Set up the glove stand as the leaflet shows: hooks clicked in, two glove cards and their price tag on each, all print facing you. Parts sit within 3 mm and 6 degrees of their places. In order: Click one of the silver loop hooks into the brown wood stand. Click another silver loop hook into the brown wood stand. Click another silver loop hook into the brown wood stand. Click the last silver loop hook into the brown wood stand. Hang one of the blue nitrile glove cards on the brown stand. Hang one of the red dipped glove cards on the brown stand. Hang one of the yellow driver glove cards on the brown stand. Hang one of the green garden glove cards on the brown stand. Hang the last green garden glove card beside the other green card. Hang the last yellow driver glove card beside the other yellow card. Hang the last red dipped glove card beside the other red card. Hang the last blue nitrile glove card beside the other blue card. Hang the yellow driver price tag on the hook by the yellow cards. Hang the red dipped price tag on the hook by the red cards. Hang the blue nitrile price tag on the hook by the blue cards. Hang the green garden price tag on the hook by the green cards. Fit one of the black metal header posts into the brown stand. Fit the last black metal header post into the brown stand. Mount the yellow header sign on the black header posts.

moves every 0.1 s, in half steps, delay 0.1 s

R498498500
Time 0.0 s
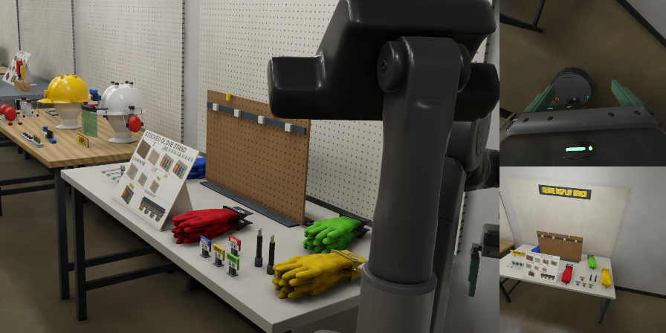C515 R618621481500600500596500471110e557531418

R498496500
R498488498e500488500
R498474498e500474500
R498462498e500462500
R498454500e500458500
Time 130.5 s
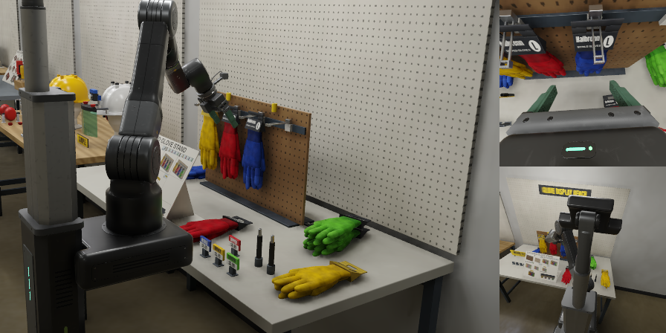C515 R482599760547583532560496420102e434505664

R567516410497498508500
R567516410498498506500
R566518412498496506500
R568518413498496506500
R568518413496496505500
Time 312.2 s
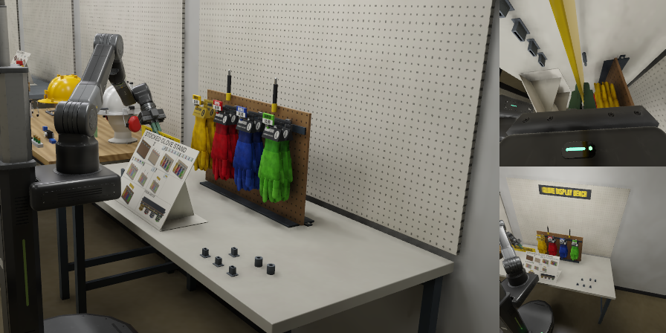C515 R405634865541577451581494558003e361534823

R545426426
R547426427497500500500
R547426427
R547428427499502502500
R545426426
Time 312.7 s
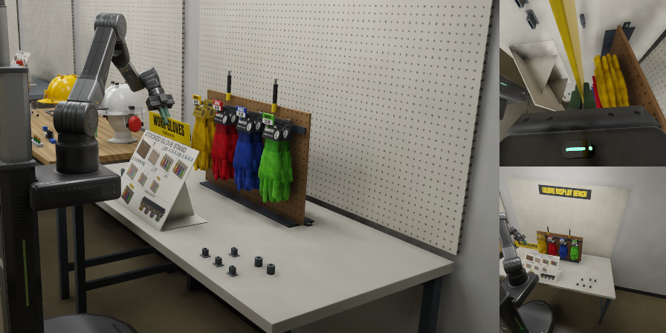C515 R417615846541576450581495558003e367515806

R546426425
R545426426
R547428427497500500500
R547428427
R548426426
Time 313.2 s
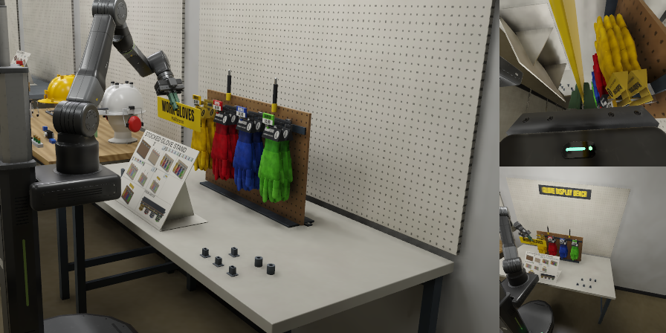C515 R429595827540577449581496558003e370502788

R548426426500500500500
R551426431
R555428433499500502500
R558428439
R563428442
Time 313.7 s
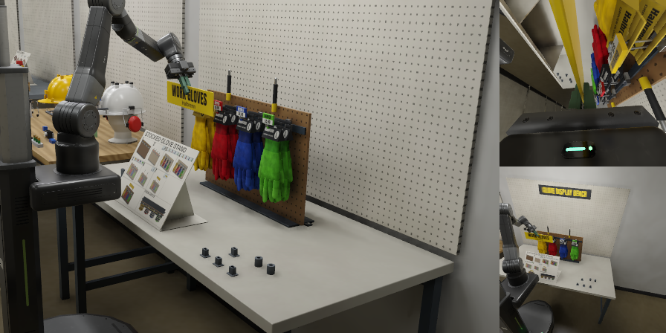C515 R443576808539577449581497558003e372493770

R569428447498500499500
R573430449
R577432457
R582434464498500499500
R586438472497500500500
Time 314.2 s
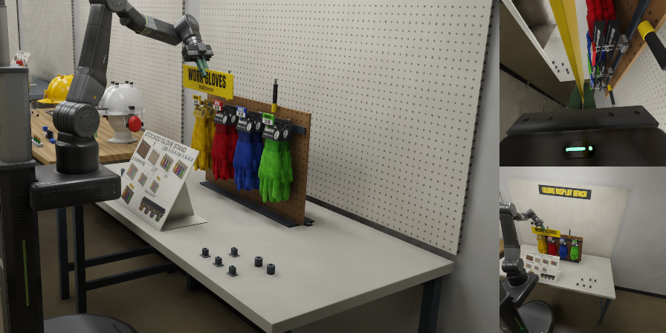C515 R461558794538577449581498558003e376491762

R590440480
R594444485
R591448488
R585460493500500500500
R574474501
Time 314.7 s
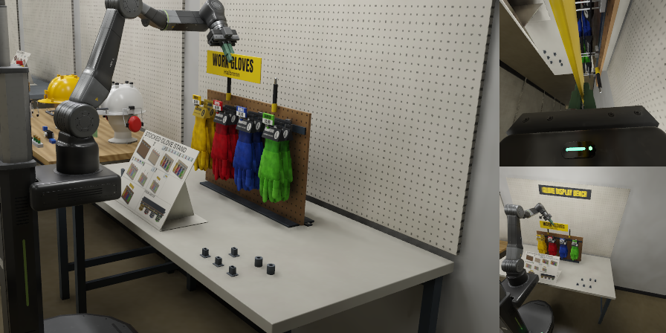C515 R486543789537577448582500558003e389497766

R555492506
R534502511
R512504507
R502500501
hold
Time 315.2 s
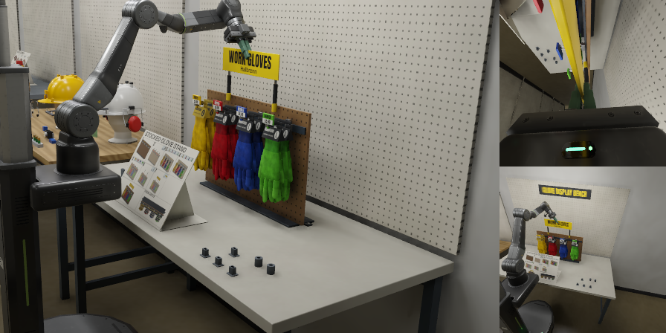C515 R499541790537577448582500558003e400504772

hold
hold
hold
R496500499
hold
R497498500
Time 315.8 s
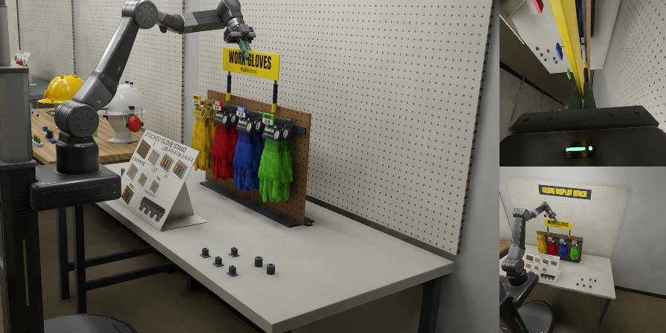C515 R499541790537577448582500558003e400504772

R497498500
hold
hold
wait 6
R500502497
R500504497
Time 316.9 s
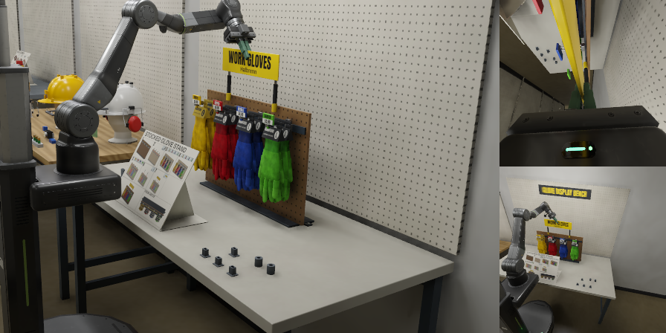C515 R499541791537577448581500558003e400504772

R500504497
R500504497
R497506498
R497508498
R498508499
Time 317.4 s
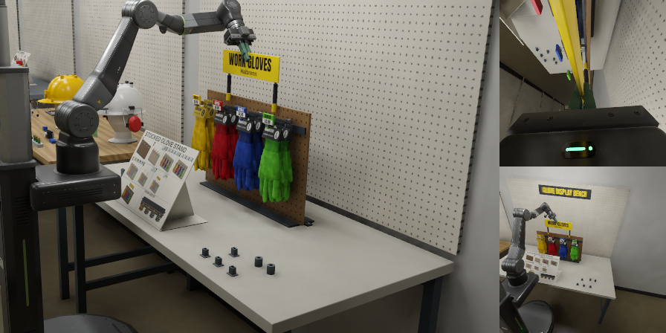C515 R499543790537577448582500558003e400504772

R498510499
R498510499
R500510500
R502508501
R503508502
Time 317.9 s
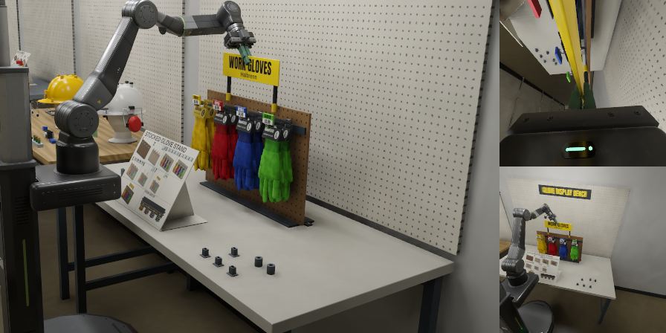C515 R499546790537577448582500558003e400504772

R503506502
R500506500
R495504496
R494502495
R492500494
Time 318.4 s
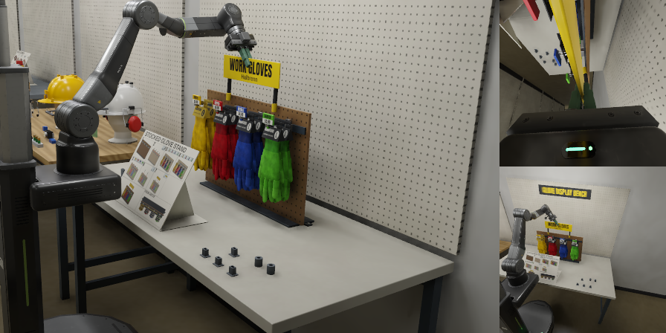C515 R500548791537577448582500558003e401505773

R494502495
R497504498
R498504499
hold
hold
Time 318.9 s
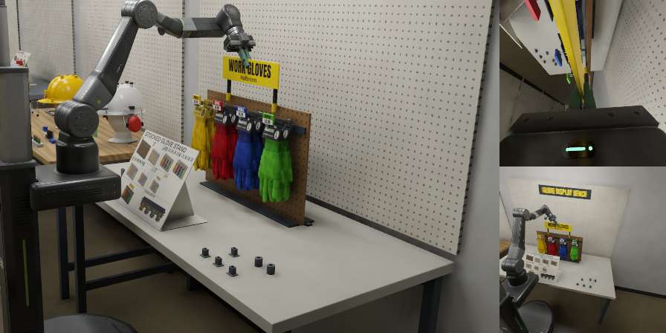C515 R499548790538576448582500558003e400504772

hold
R498498499500500500500
hold
hold
hold
R497498498500500500527
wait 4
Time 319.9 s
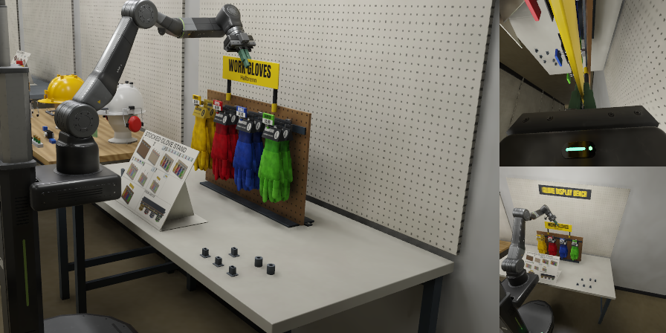C515 R499548790538576447582500558009e400504772

hold
R498494499
R497476500
R493456502
R484432501
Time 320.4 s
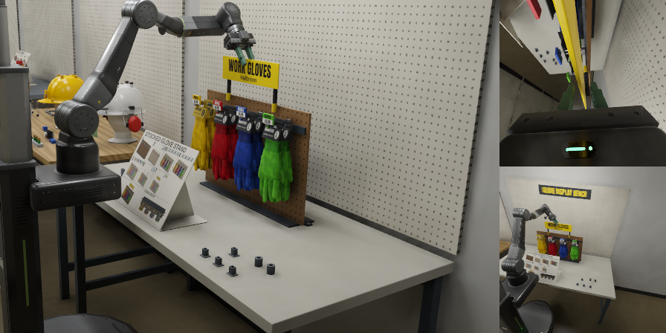C515 R499545791538576447582500558030e400504772

R472422494
R450434473
R430454453
R418468439
R418478439
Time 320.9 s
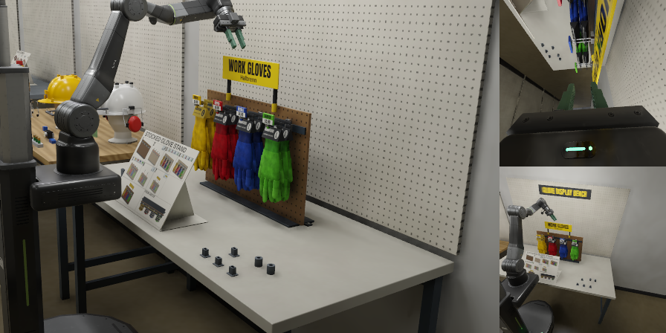C515 R487530785538576448581500558030e392498767

R426486445
R437488453
R452490464
R466494475
R482498487
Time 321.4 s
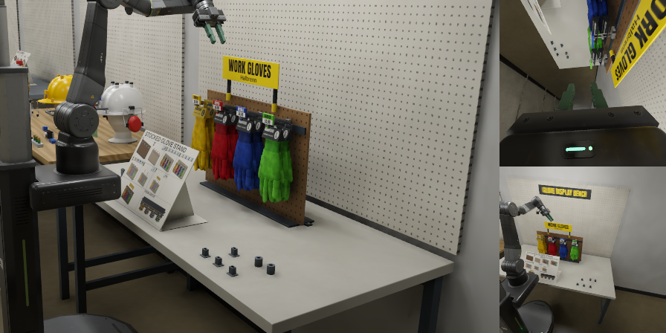C515 R470526773538576448581499558030e374489752

hold
hold
hold
hold
hold
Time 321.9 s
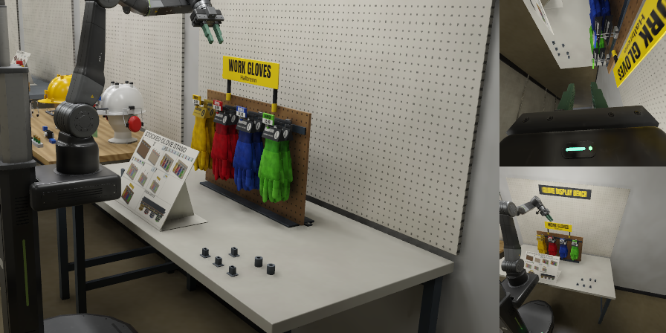C515 R469526772538576447581500558030e372488750

hold
hold
hold
hold
hold
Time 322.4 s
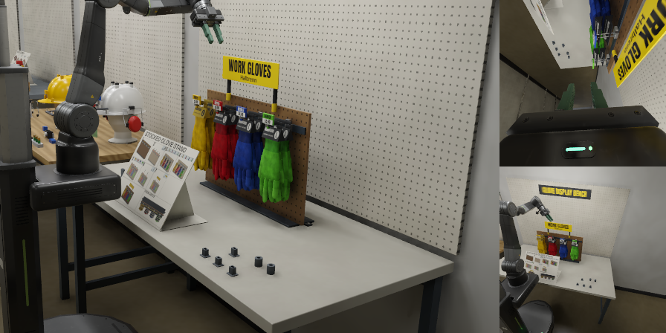C515 R469526772538576447582500558030e373488751

hold
hold
hold
hold
hold
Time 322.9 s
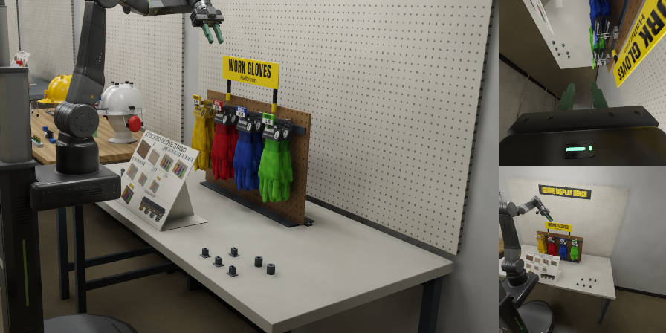C515 R469526772538576447582500558030e373488751

done
